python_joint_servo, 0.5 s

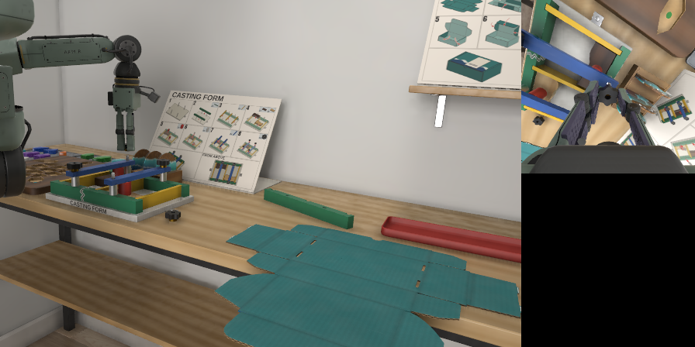R joints -70 116 75 103 -119 -97 -157, 664 92 982, 0 0 -100, 88 48 0, 31. Torso joints 577. Base. Camera -202 -747 1173, 87 44 -22, 46 -89 6
arm.servo_j([-1.226, 2.029, 1.304, 1.797, -2.082, -1.696, -2.743])
arm.gripper.move(0.031)
torso.move(0.577)
base.move(0.000, 0.000, 0.000)

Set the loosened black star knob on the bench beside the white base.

arm.servo_j([-1.044, 1.948, 1.186, 1.834, -2.048, -1.814, -2.009])
arm.gripper.move(0.000)
